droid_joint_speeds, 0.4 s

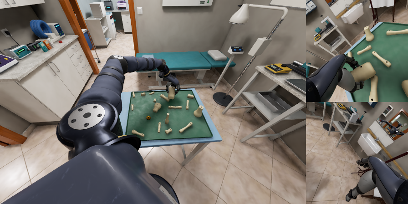R joints 40 124 -41 121 100 -45 23, 384 -492 284, 0 0 -100, 99 -17 0, 96, tips 15 -12 123, 21 106 124, 4 106 125, -13 107 122, -28 104 102. L joints 84 60 -105 61 136 -56 -65, 583 420 67, -10 -7 -99, -65 76 1, 42, tips 15 -18 124, 24 -75 125, 7 -74 125, -10 -40 60, -20 -38 56. Torso joints 720. Base. Head 51 48. Camera 101 61 591, 43 52 -74, 77 -63 0

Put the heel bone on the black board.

[-0.01, -0.01, 0.01, -0.01, 0.00, -0.01, 0.00, 0.00, 0.000, 0.000, 0.000, 0.000, 0.000, 0.000, 0.000, 0.000, 0.000, 0.000, 0.000, 0.000, 0.000, 0.000, 0.000, 0.34, 0.71, -0.10, 0.57, -0.19, -0.18, 0.10, 0.72, 0.000, 0.000, 0.000, 0.000, 0.000, 0.000, 0.000, 0.000, 0.000, 0.000, 0.000, 0.000, 0.000, 0.000, 0.000, -0.001, 0.000, 0.000, 0.000, 0.00, 0.00]
